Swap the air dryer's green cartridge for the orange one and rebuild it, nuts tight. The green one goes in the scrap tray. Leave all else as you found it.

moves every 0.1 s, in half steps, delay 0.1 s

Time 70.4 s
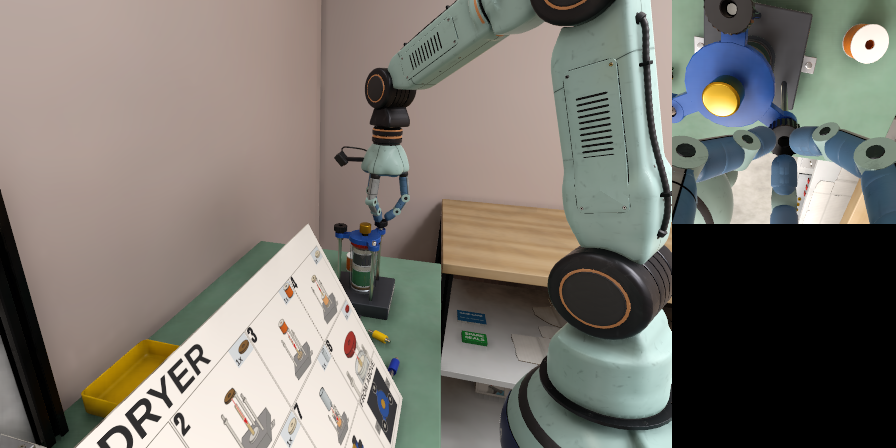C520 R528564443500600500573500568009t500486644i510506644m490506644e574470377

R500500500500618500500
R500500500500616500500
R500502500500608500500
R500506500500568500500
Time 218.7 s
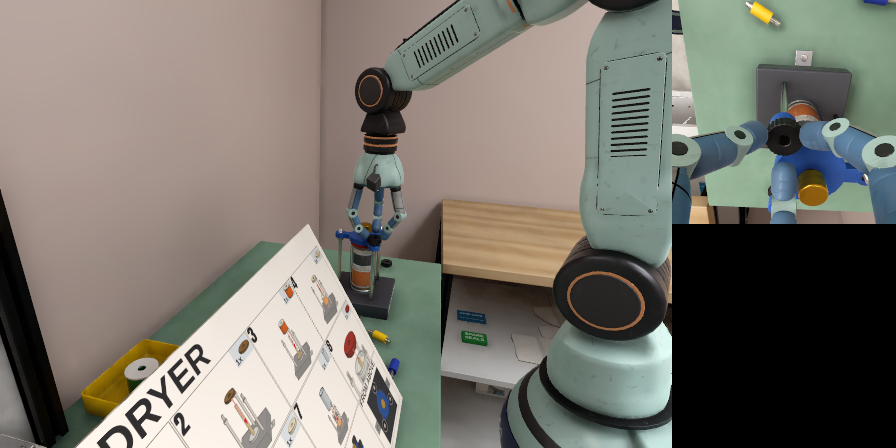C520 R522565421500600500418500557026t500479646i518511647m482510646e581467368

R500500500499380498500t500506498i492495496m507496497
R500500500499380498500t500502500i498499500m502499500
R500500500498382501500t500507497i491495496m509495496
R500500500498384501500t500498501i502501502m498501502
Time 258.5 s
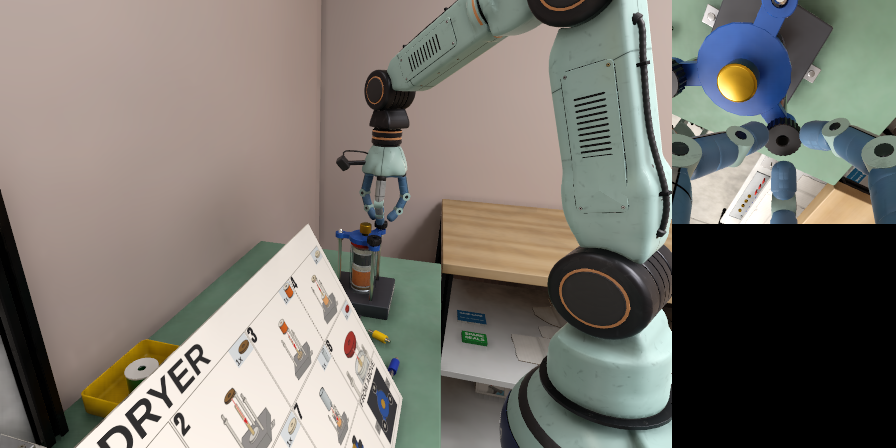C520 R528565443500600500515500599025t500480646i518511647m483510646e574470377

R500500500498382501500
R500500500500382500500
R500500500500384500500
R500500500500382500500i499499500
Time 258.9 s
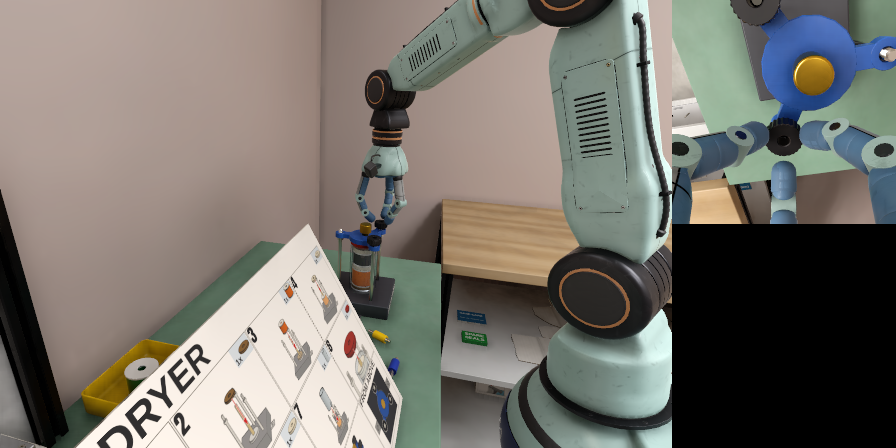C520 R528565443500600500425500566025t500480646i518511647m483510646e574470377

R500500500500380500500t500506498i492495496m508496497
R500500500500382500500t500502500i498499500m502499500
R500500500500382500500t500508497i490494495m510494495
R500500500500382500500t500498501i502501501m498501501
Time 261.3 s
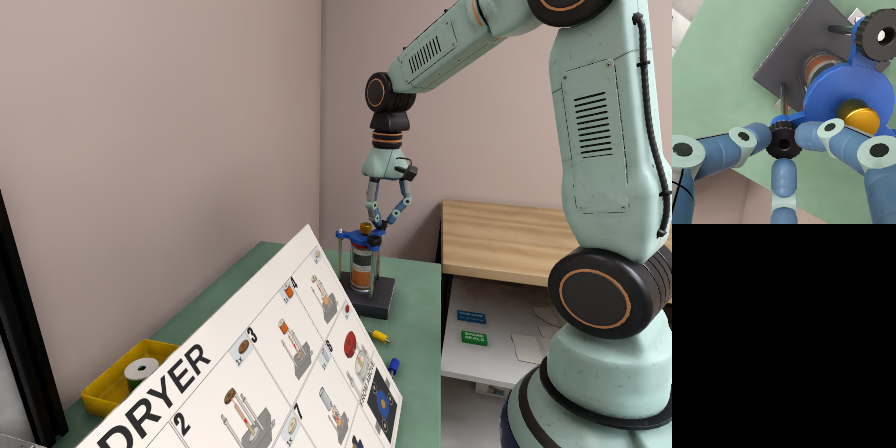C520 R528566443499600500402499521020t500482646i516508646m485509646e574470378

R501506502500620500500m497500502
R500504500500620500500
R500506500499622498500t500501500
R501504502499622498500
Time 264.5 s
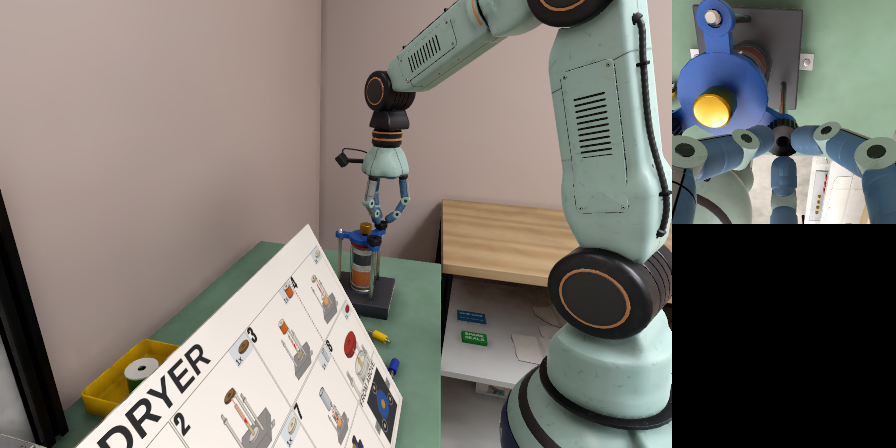C520 R528565443500600500551500586018t500483646i515508646m485508646e574470377

R500500500498398501500
R500500500498398501500
R500500500500404500500
R500506500500440500500
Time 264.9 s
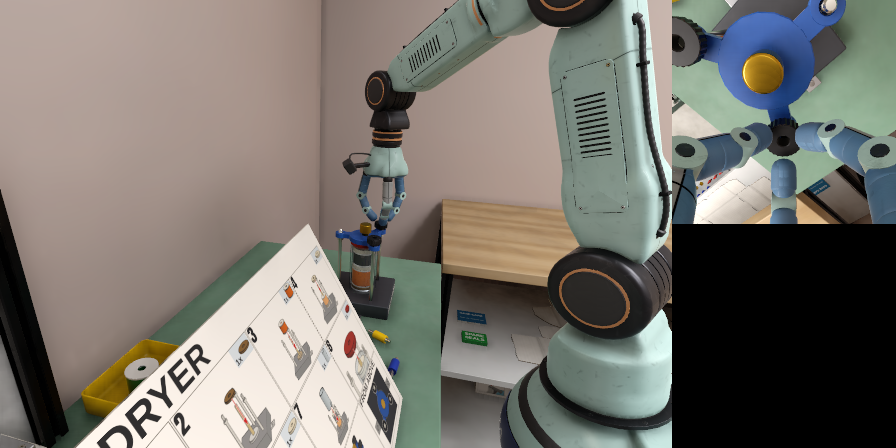C520 R528565443499600500476500597020t500482647i516509646m484509646e574470377

R500512500500486500500
R500508500500540500500
R500506500500582500500i500501501
R500506500500602500500
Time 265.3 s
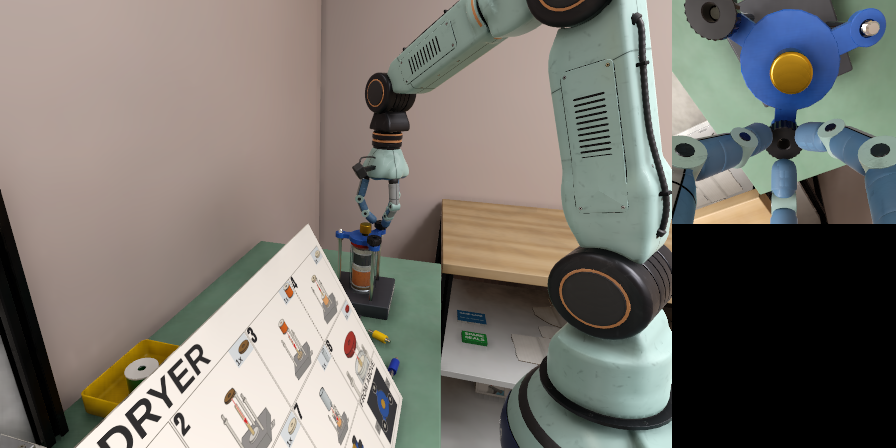C520 R528566443499600500471500596020t500482647i516508646m484509646e574470378

R500506500499606498500
R498506501499606498500
R498506501500604500500
R500504500502604499500t500499500
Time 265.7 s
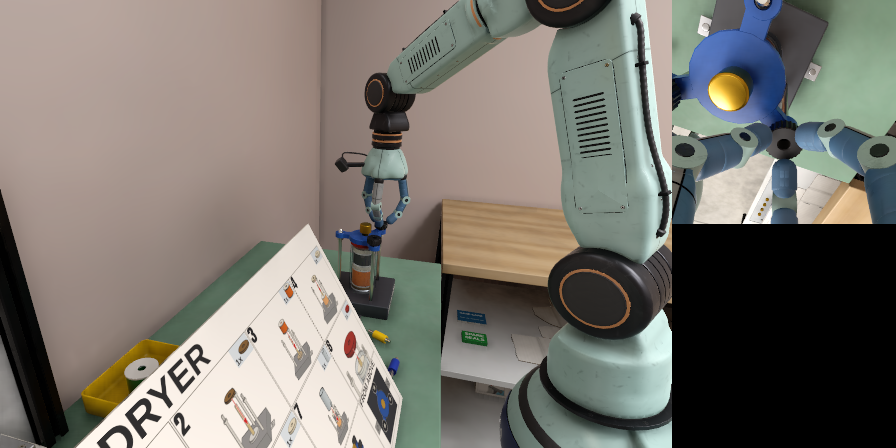C520 R528566443500600499554501584020t500482646i515509646m484509646e574470378

R500504500502606499500i500501501
R500506500500606500500
R501504502500604500500i500502501
R501504502500606500500m501499501
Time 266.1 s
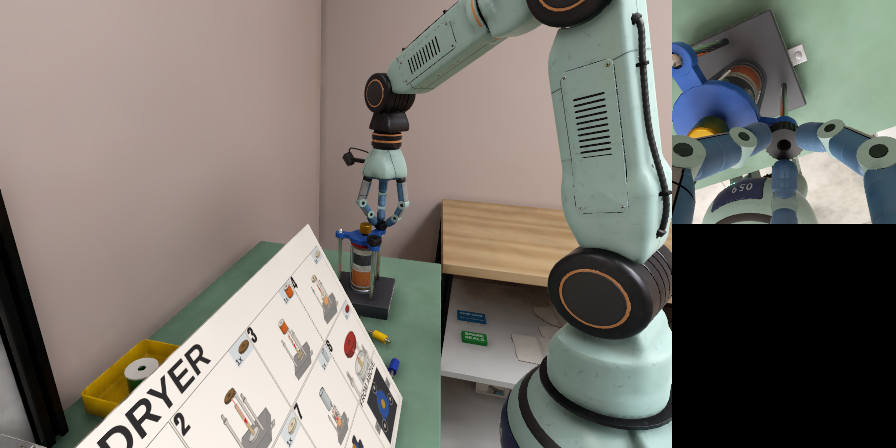C520 R528566443499600500595501532021t500482646i515508646m484510646e574470378

R500504500500608500500
R500504500500606500500
R500504500499598498500m501498500
R500504500499562498500t500501501
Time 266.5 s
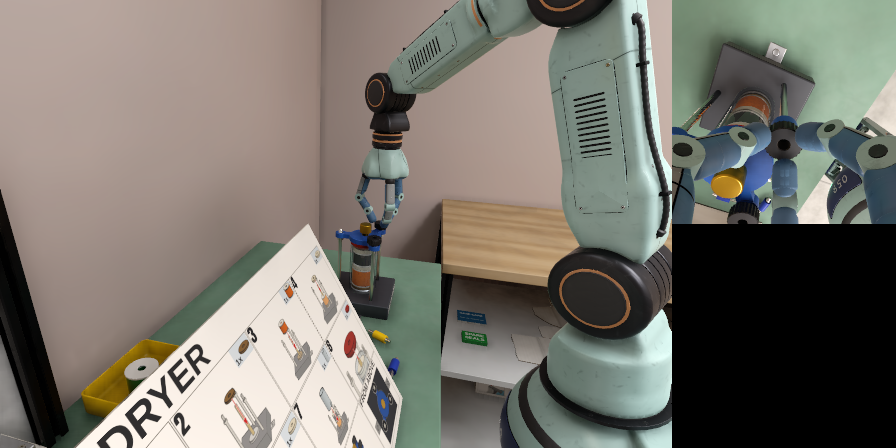C520 R528566443499600500586501448021t500481646i516508647m484510647e574470378

R500506500500524500500
Rm500497499
Rm500496499
R500504500t500499499i502504500m497497499
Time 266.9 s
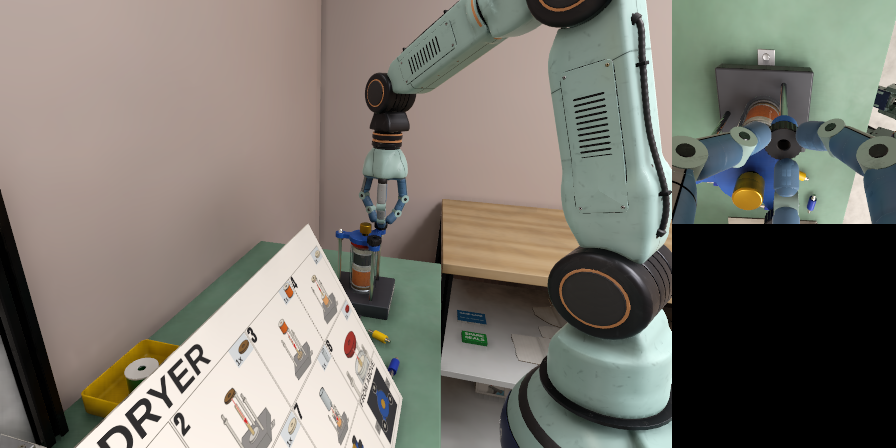C520 R528566443499600500575500434021t500481648i516509647m485511647e574470378

R500498500
R500494500500494500500t500498499m497497499
R500494500500456500500i501500500m498499500
R500498500500414500500i500498499m500502500
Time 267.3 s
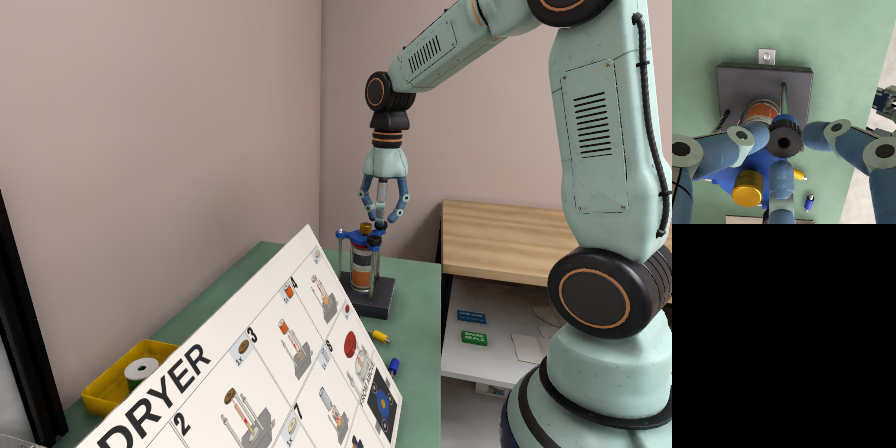C520 R528565443499600500579500439025t500480646i518512647m482508646e574470377

R500500500500394500500
R500500500500388500500
R500500500500388500500
R500500500500390500500
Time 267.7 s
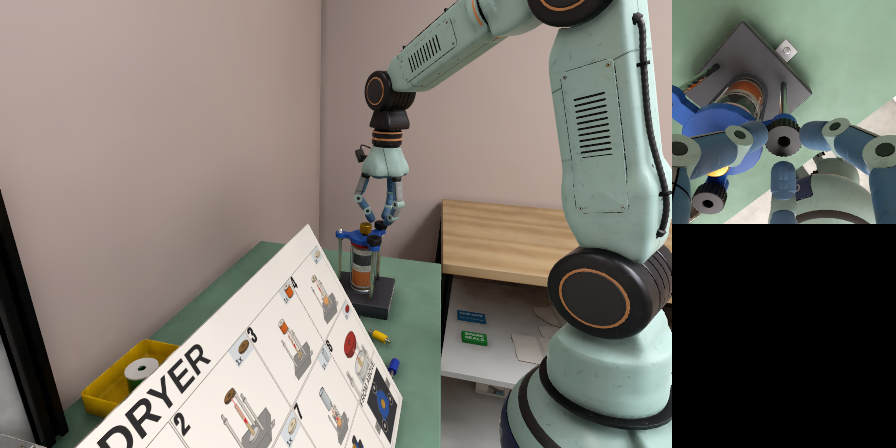C520 R528565443500600500599500513025t500479646i518510646m482510646e574470377

R500500500500392500500
R500500500500392500500
R501500502498390501500
R501500502498388501500
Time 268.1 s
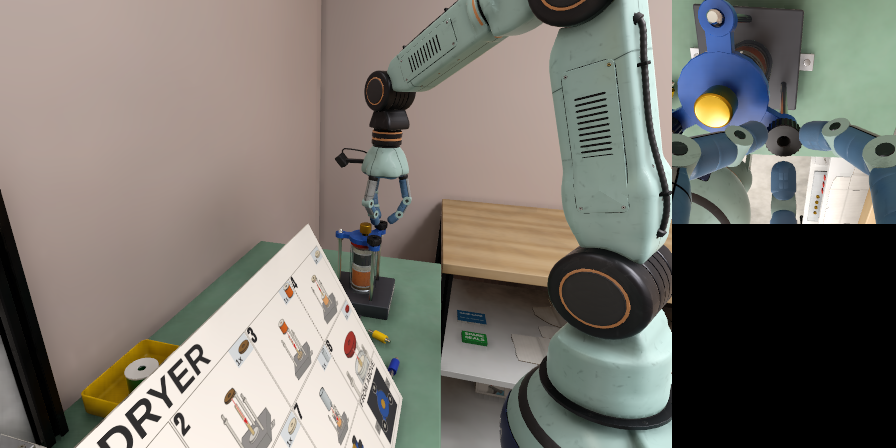C520 R528565443500600500558500582025t500479646i518510646m482510646e574470377

R500500500500388500500
R499500498500390500500t500501500
R500500500500388500500t500504499i495497498m505497498
R500500500500390500500t500503500i498499500m502499500
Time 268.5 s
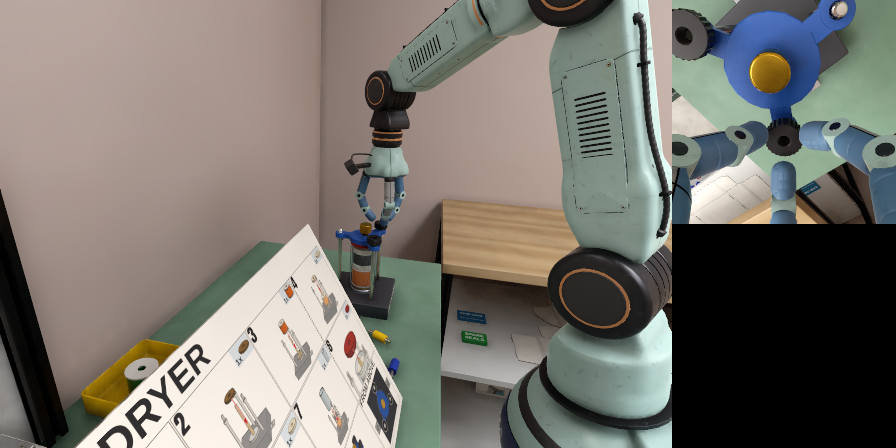C520 R528565443500600500467500594023t500480646i517510646m483509646e574470377

R500500500500392500500t500505498i493496497m507496497
R500500500500390500500t500500501i500500501m499501501
R500500500500390500500t500504499i495497498m506497498
R500500500499388498500t500498501i503502502m497502502
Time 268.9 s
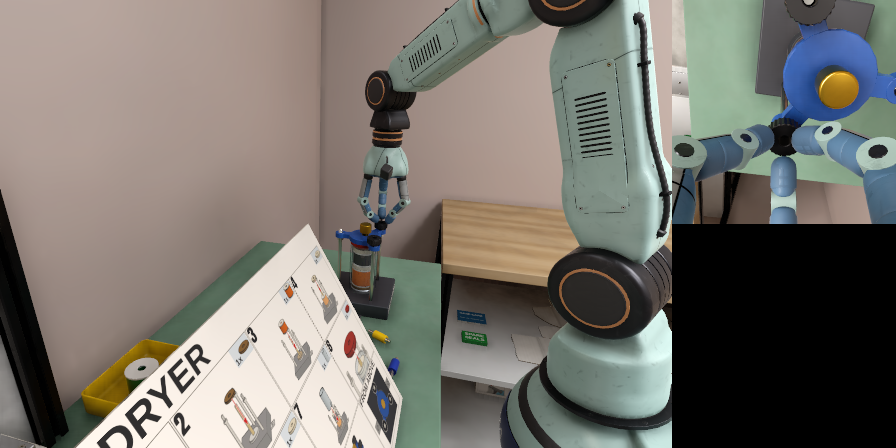C520 R528565443499600500408499540015t500484646i513508645m487507645e574470377

R500500500499388498500
R498500501500388500500
R500500500500388500500
R500502500500396500500
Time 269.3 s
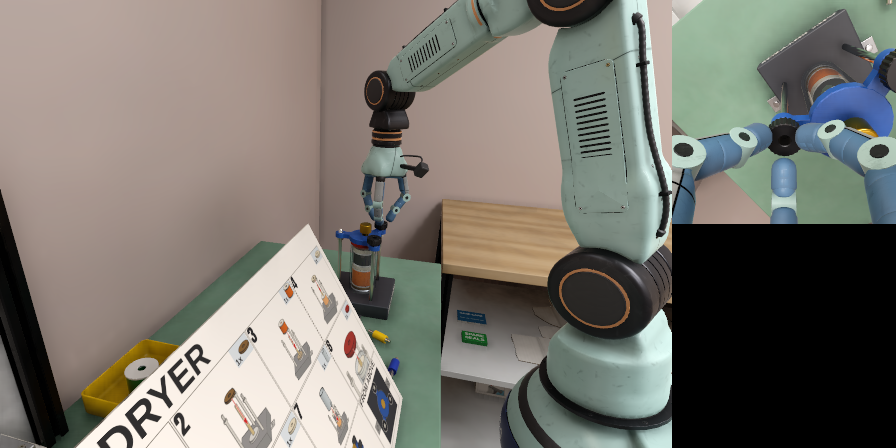C520 R528565443500600500405500468020t500482646i515509646m485509646e574470377

R500506500500436500500
R500510500500484500500
R500508500500538500500
R500506500500578500500
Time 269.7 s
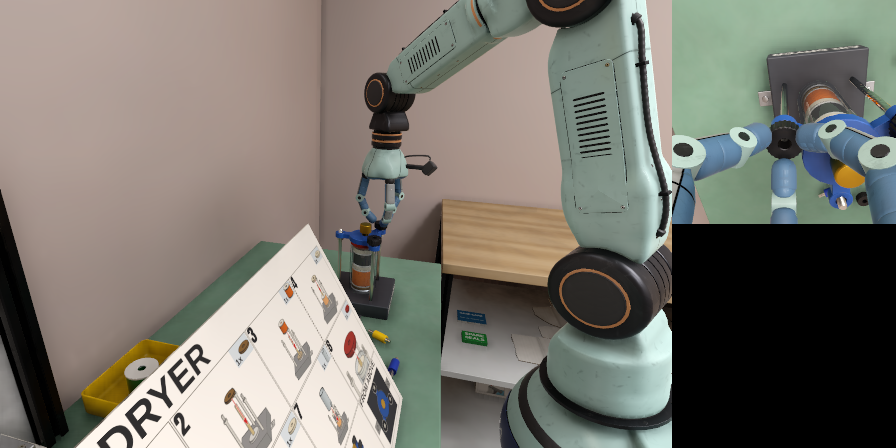C520 R528566443500600500421500438020t500482646i515509646m484509646e574470378

R500504500500596500500i500501501
R500504500500600500500t500501500
R500504500500602500500m499497500
R501504502500602500500i498502500
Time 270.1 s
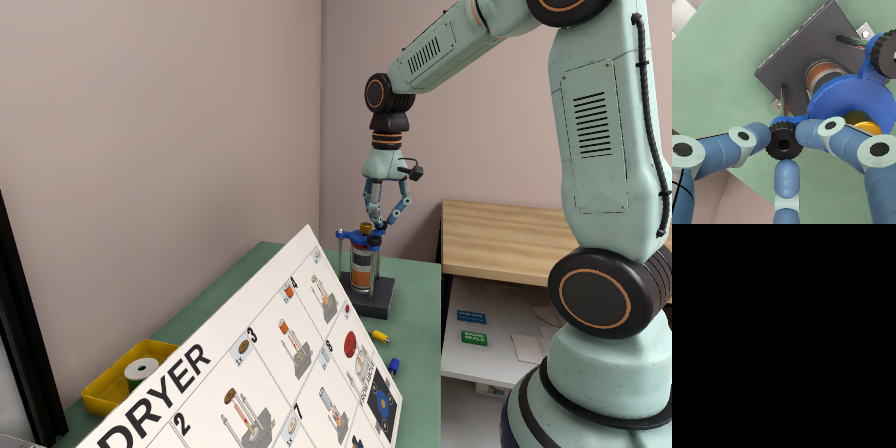C520 R528566443500600500400500504022t500481647i517508647m485511647e574470378

R501502502500600500500i497502500m500496500
R500502500500594500500t500495500i502506500m494499500
R498498501500560500500t500492500i503508499m492501499
R498494501500524500500t500492500i504506499m492502499
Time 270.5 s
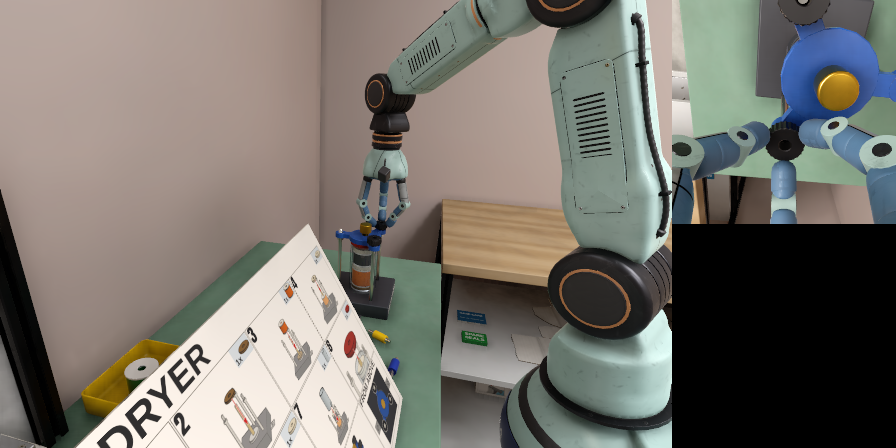C520 R528566443500600500427500568030t500477647i519513647m480510647e574470378

R500496500t500497500i503501500m497502500
R500504500m500502500
R500512500t500501500i501498500m502501500
R500514500t500505500i496496500m504499500
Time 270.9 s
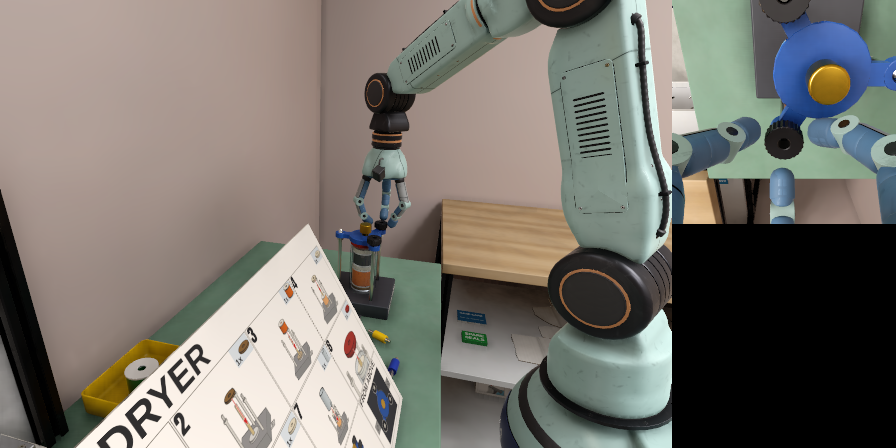C520 R528567443500600500428500570036t500474647i522514647m477513646e574470378

R500510500t500505500m504498500
Rt500505500i495497500m504498500
Rt500504500i496498500m504498500
Rt500501500i499499500m502499500
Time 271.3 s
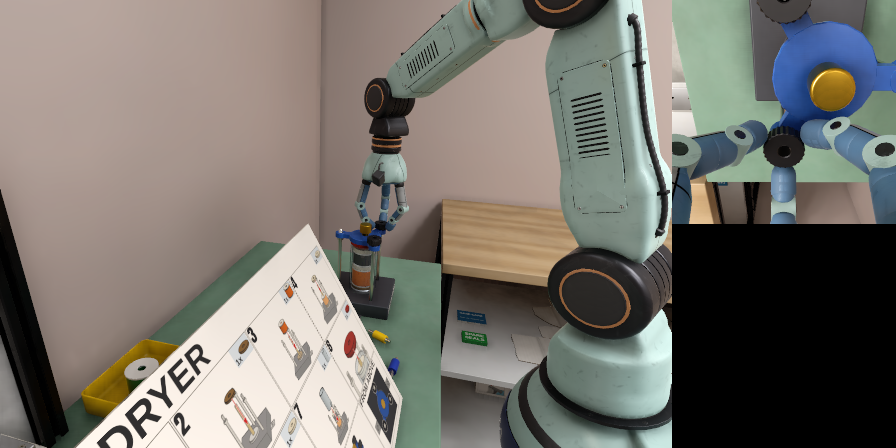C520 R528568443500600500428500570026t500479647i518510647m482510646e573470378

Rt500505497i493496496m505497497
Rt500509496i488493494m510494495
Rt500512494i484491491m514492492
R500498500500504500500
R500498500500524500500t500512494i484491491
R500498500500546500500t500514494i482490490m515491492
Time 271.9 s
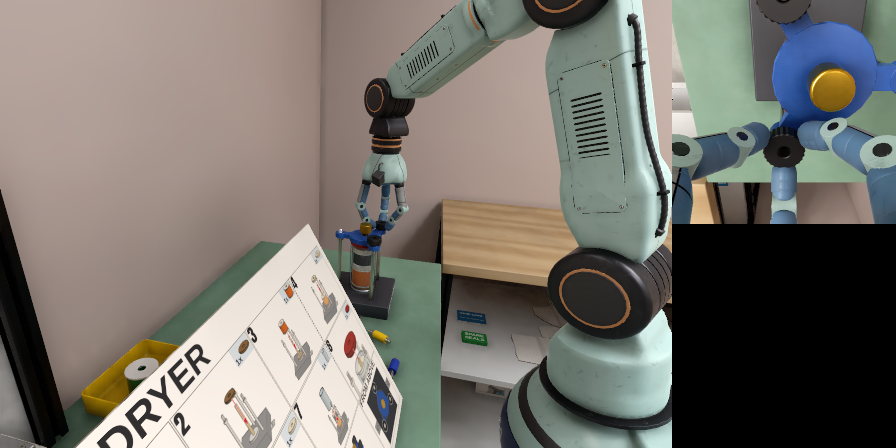C520 R528568443500600500429500570023t500481646i517509646m484510645e573470378

R500498500500556500500t500515493i479490488m517489490
R500498500500560500500t500516492i478491487m517487489
R500498500500560500500i477492488m515486490
R500498500500558500500i476492487
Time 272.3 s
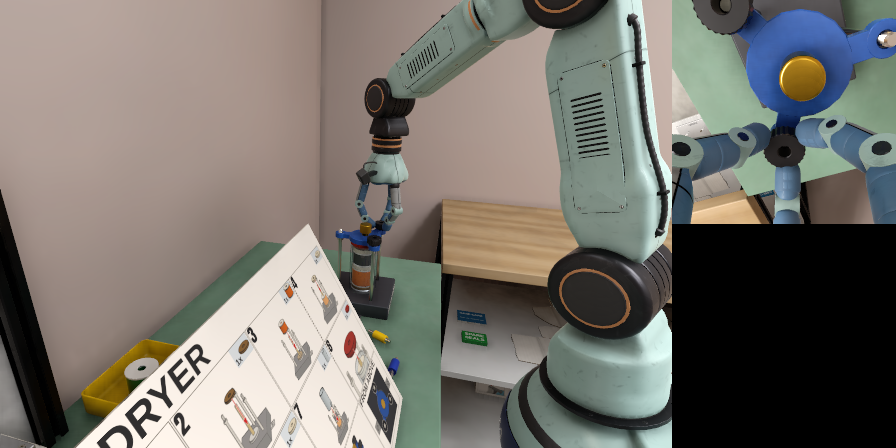C520 R528568443500600500466500594022t500481646i518507646m486512645e573470378

R500498500500558500500
R500498500502560499500i476494488m513484490
R500498500502560499500
R498498501500554500500i475497487m512482490
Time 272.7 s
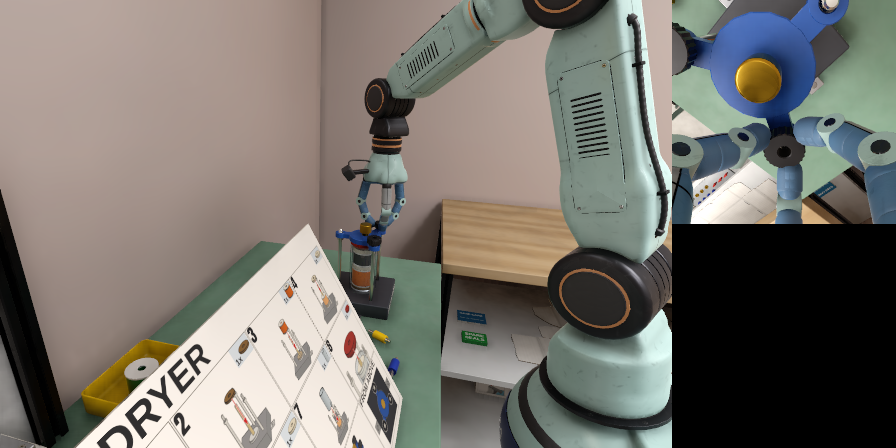C520 R528569443500600500509500600022t500481646i518505646m487513645e573470378

R498498501500534500500
R501498502500514500500i474499488m511480490
R501498502i474500488m510478490
hold
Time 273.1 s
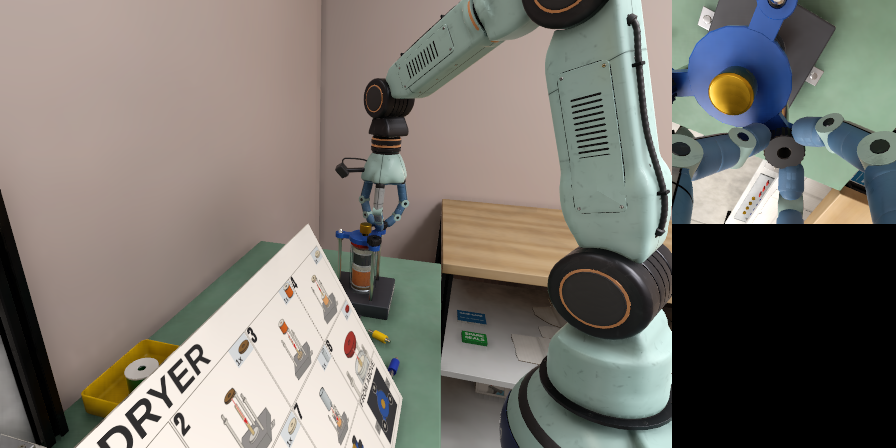C520 R528569443500600499529501596022t500481646i518505645m487513645e573470379

Rt500512494i481497491m510485492
Rt500504498i493500498m503494498
Rt500499500i501501500m499501500
Rt500497500i502502500m497502500
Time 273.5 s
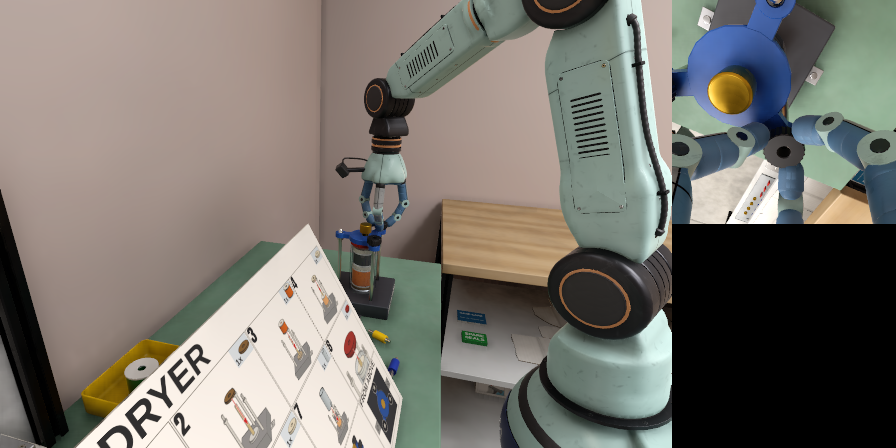C520 R528568443500600499529501596023t500480646i519504646m487514645e573470379

Rt500496500i503503500m495502500
hold
Ri503503500
Rt500498500i501504500m497499501
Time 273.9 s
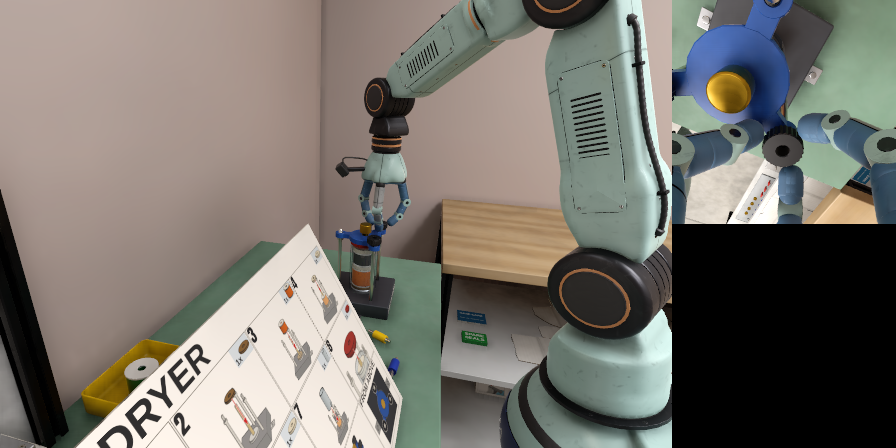C520 R528568443500600500530500595031t500476646i522507646m483516645e573470379

Ri501505500m496498501
Ri500504501m496498501
Ri500503501
Rt500499501
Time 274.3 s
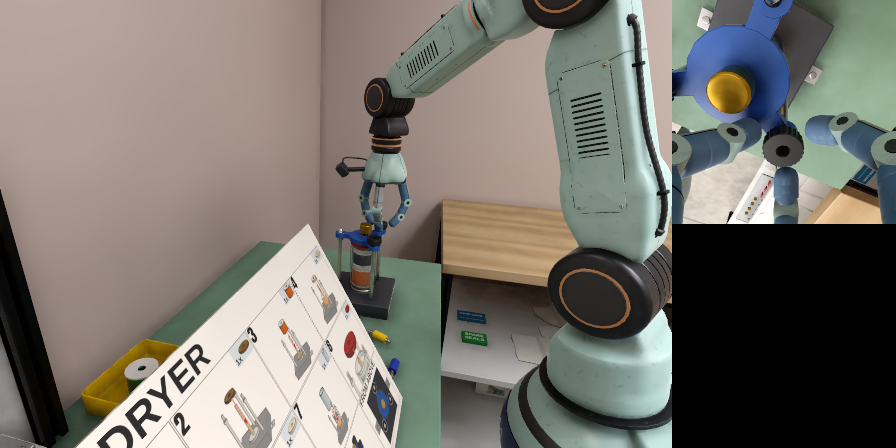C520 R528568443500600500530500595036t500474646i523512647m478514646e573470379

hold
R500498500
R500484500
R497468499
R492454498500496500500
R481452496500488500500t500502499i498499499m500499500
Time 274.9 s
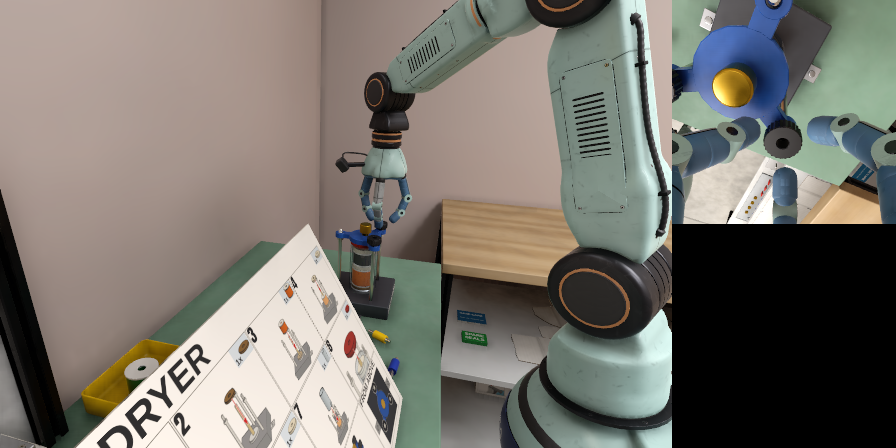C520 R528565443500600500530500595037t500473647i523513647m478514646e574470377

R456468490500476500500t500501500i499500500
R429488485500464500500
R405500479500452500500
R390502475500444500500
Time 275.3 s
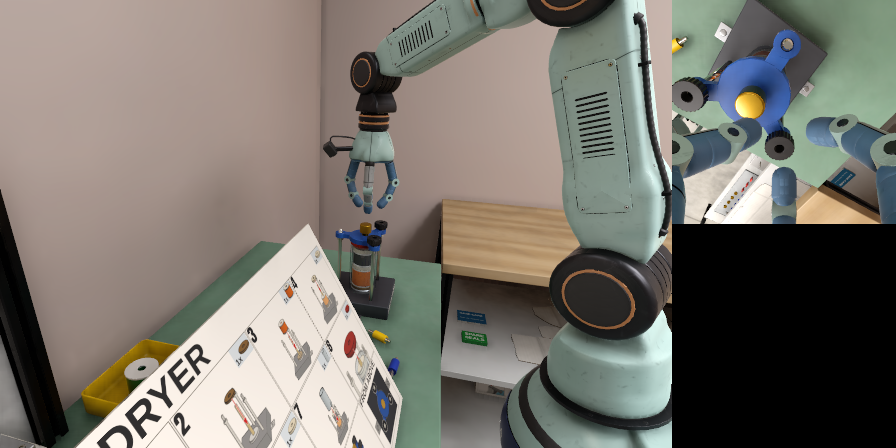C520 R518558441500600500513500599035t500474647i522513647m478513646e572470378

R383504472498438501500
R383512472498436501500
R391536474499436503500
R401560477499434503500
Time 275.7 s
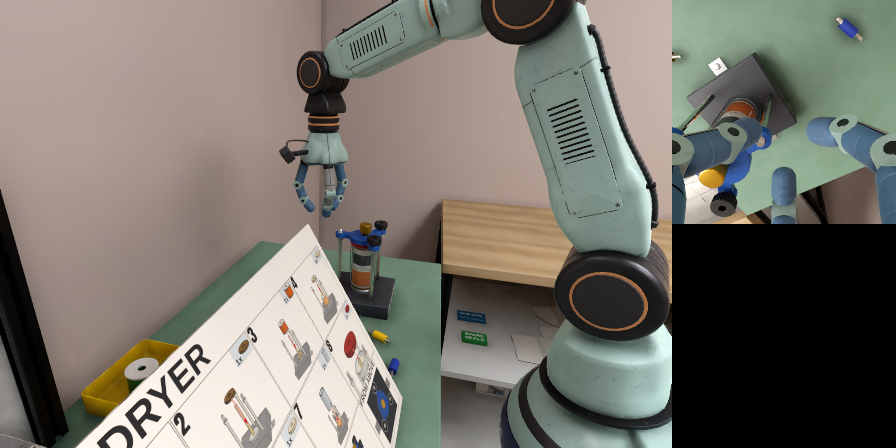C520 R491560434501600500463500593035t500474647i522513647m478513646e557478385

R415582480499434503500
R426596483499436503500
R433600483499438503500
R433600483499438503500
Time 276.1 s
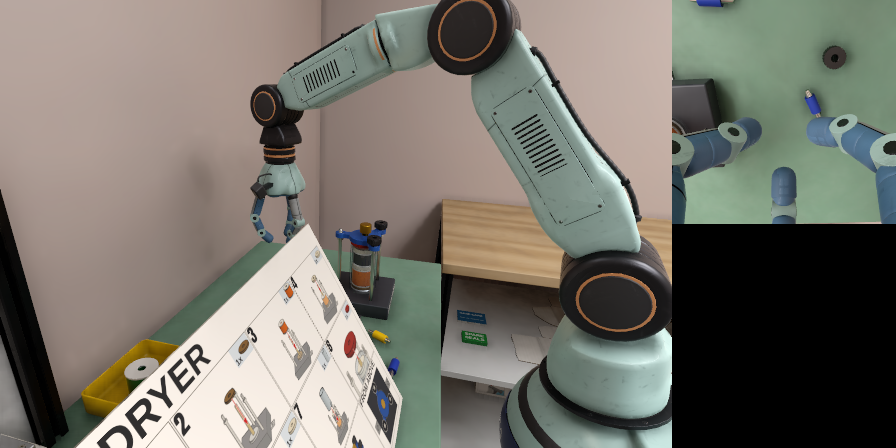C520 R473577430500600500424501565035t500474647i522513647m478513646e542488390

R437594485500442500500
R446584489500452500500
R467564492499470503500
R486542497499486503500
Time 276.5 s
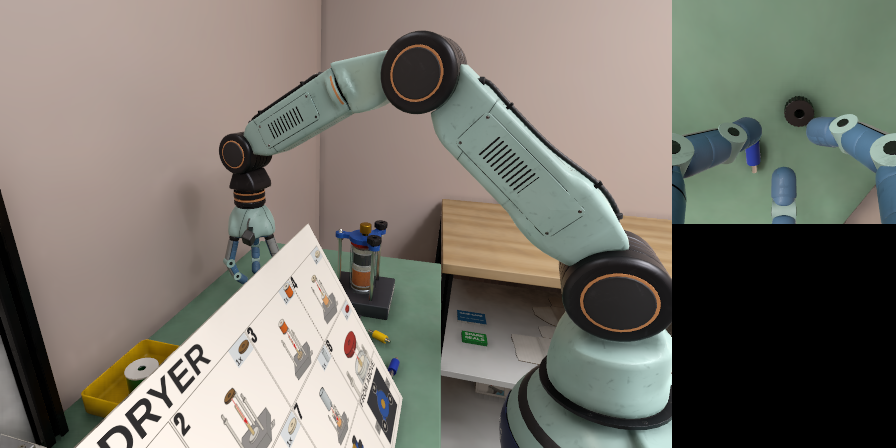C520 R460597427501600500405501531035t500474647i522513647m478513646e531500393

R497520499
hold
hold
hold
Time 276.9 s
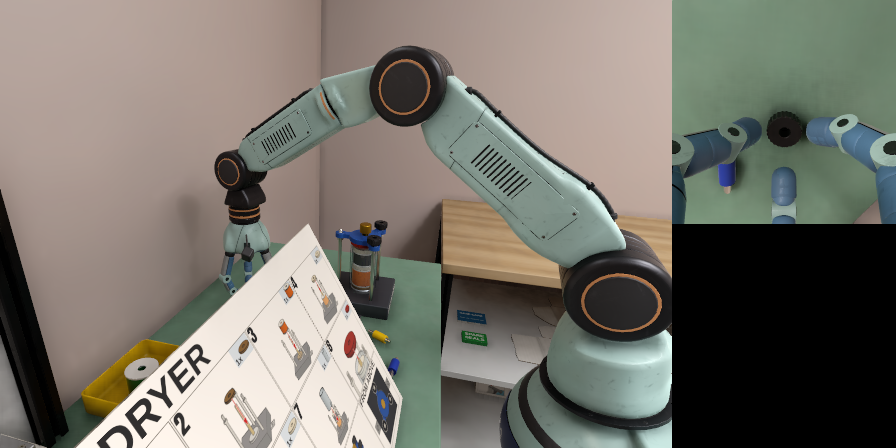C520 R459600427500600499404500527035t500474647i522513647m478513646e530501393

R500512500
R500524500
R500528500
R500524500
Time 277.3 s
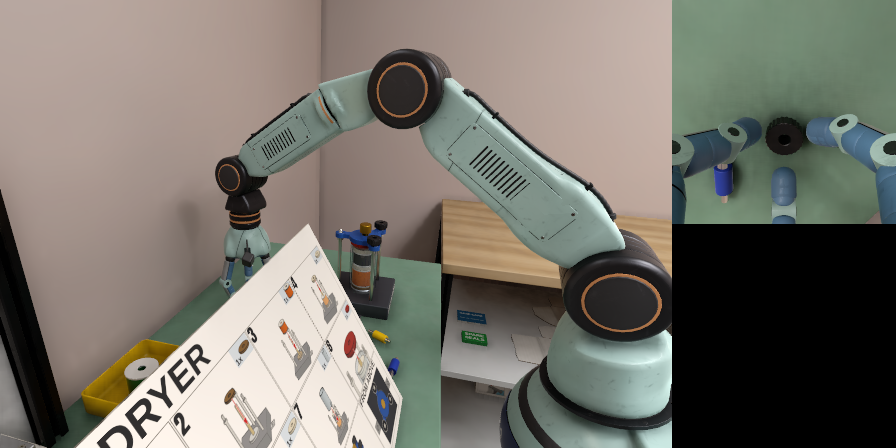C520 R459604427500600499404500527035t500474647i522513647m478513646e529502394

R500516500
hold
hold
Rt500506500i495497500m504498501
hold
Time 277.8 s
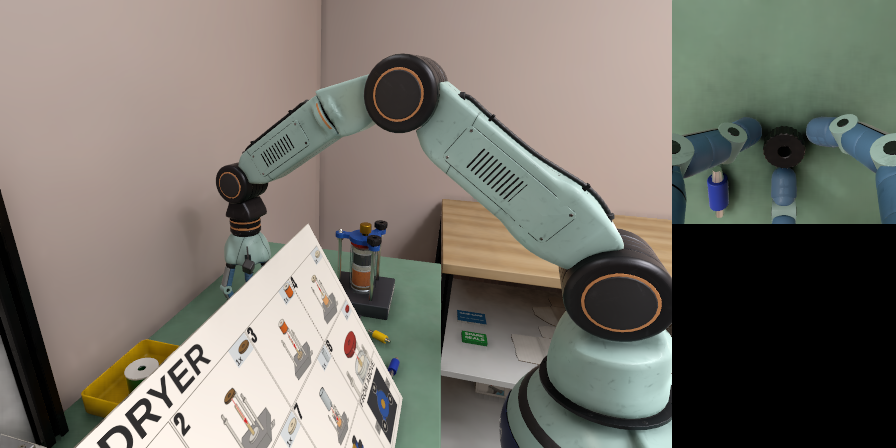C520 R459607427500600499404500527035t500474647i522513647m478513646e528503394

Rt500506500i495497500m504498500
Rt500505500i495497500m505497500
Rt500503498i496497498m504497498
Rt500506497i492495496m508495496
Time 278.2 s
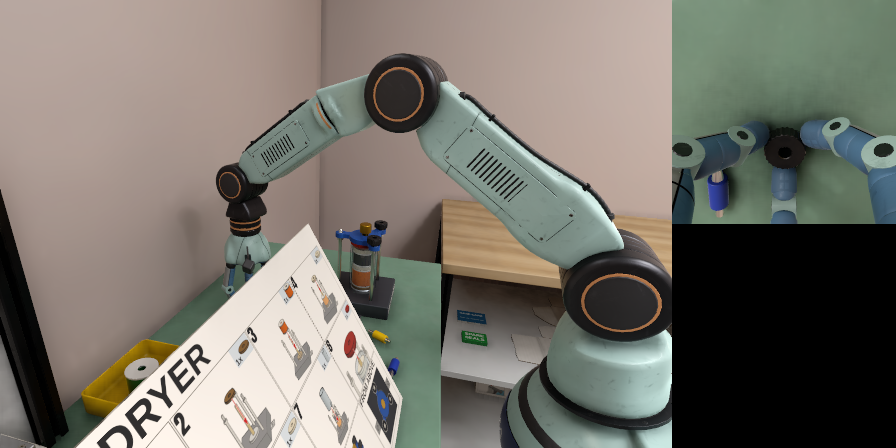C520 R459607427500600499404500527026t500480647i518511648m482511647e528503394

Rt500508496i490494494m510494495
Rm509495496
hold
hold
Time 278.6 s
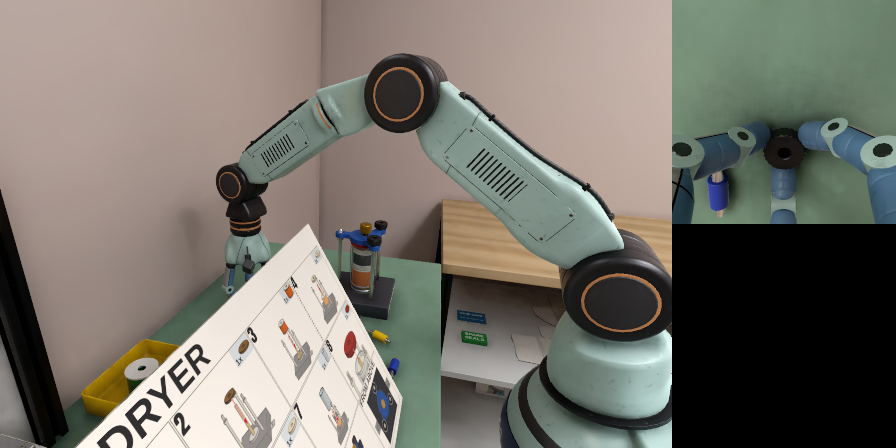C520 R459607427500600499404500527023t500481647i517510646m483510647e528503394

R500482500
R502462499500496500500
R511438503500486500500
R523420507500472500500
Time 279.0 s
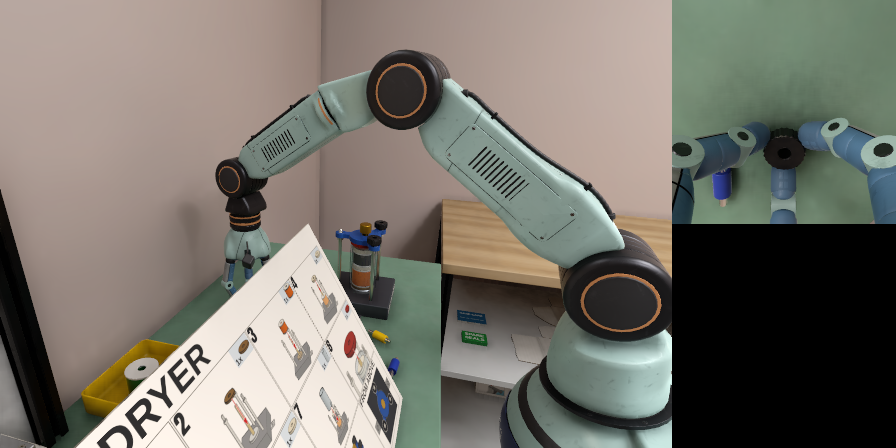C520 R459603427500600499404500526023t500481647i517510646m483510647e529501393

R544408510500448500500
R562402513500428500500m510495495
R571398515500416500500t500509496i489493495m511495495
R574398517499414498500t500510495i488492494m512494494
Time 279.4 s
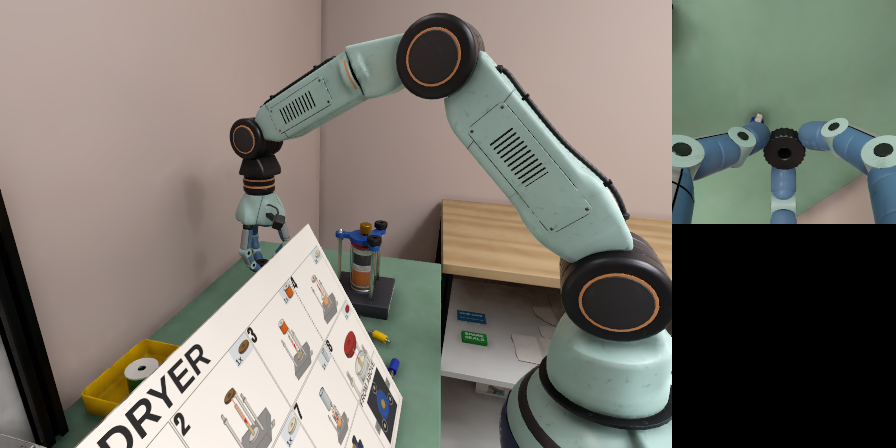C520 R470581429499600500402499482023t500481647i517510646m483510646e544486389

R579400517501410497500t500511495i487492493m513493493
R584410518501410497500
R596436522499412498500t500510496i486493493m512492494
R605468524499416498500
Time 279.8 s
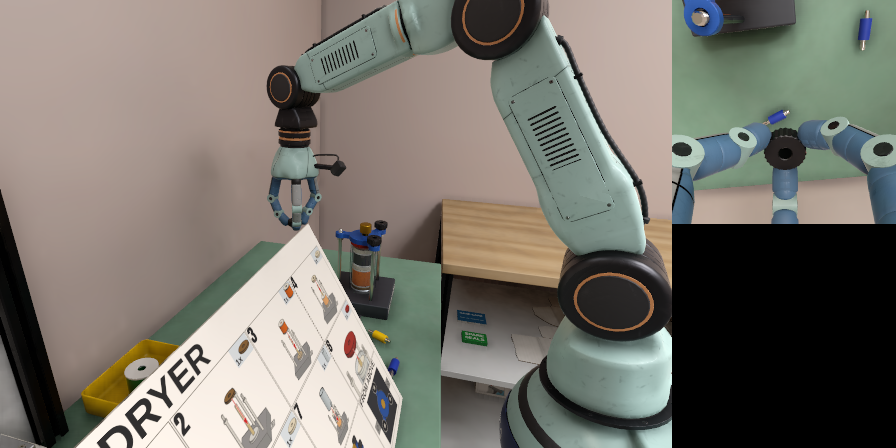C520 R485562432499600500428499430023t500481646i518509646m484510646e556478385

R590496519501432497500
R567516513501452497500
R536532508501474497500
R512536504499490498500
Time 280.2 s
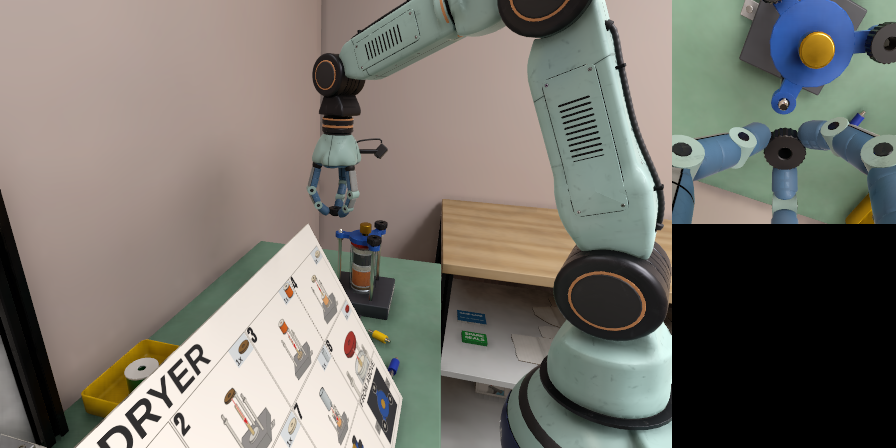C520 R504560436499600500471500404023t500481646i518509646m484510646e567473381

R503524501t500508496i488494494m509494495
Rt500507497i490496495m507495496
hold
Ri491495496
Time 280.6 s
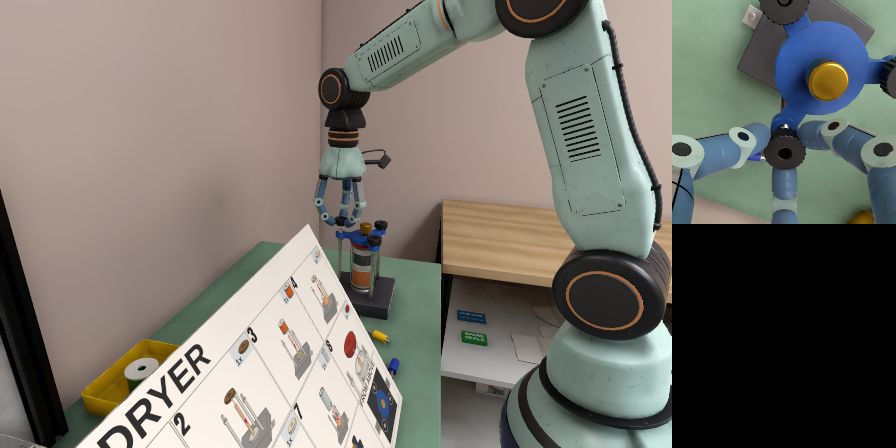C520 R506565437500600499476499403023t500481646i517510646m483510646e566473382

R498502501
R499506503
R501510502
R501512502
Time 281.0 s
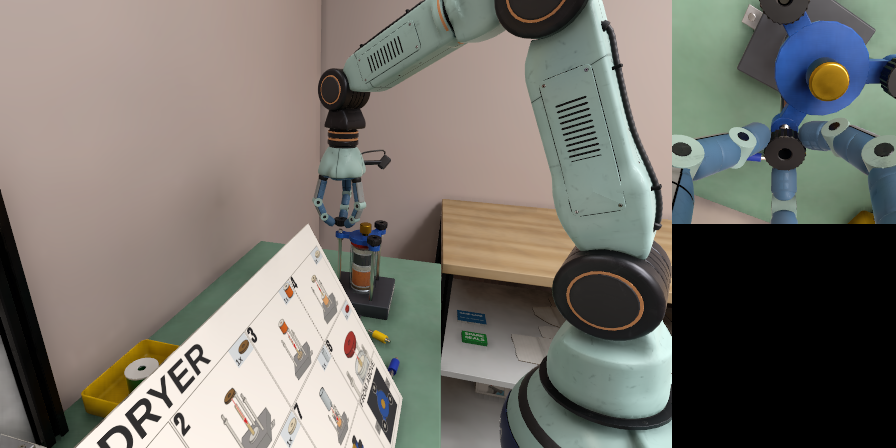C520 R506566437500600499476499403023t500481646i517510646m483510646e566473382

R500512500
hold
R500502500
hold
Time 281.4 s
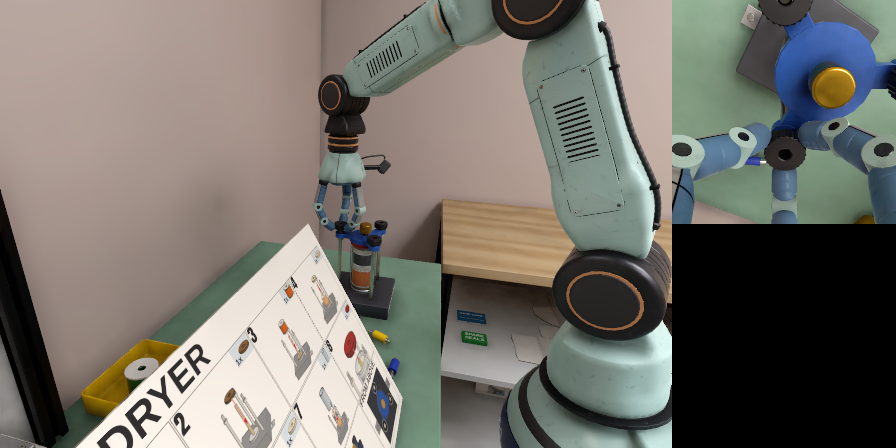C520 R506567437500600499475499403023t500481646i517510646m483510646e565473382

hold
R501500502500538500500
R501500502502576499500
R500500500502592499500i490496495m508493496
R500500500500594500500t500507497i488495495m509492496
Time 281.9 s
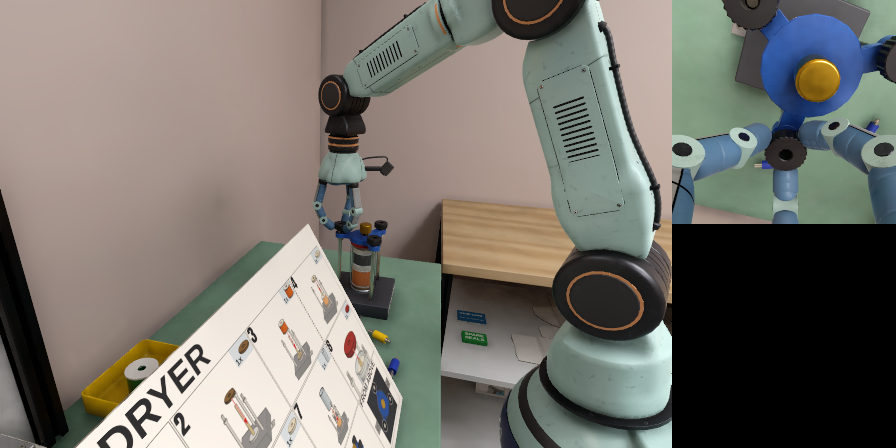C520 R506567437500600500442500418023t500482646i518510646m483511646e565473382

R501500502500592500500t500508496i487494494m510491495
R501500502500584500500t500506497i490495496m508493496
R498500501500552500500t500502500i497498499m503498499
R499500503500520500500t500499500i501500500m499501500
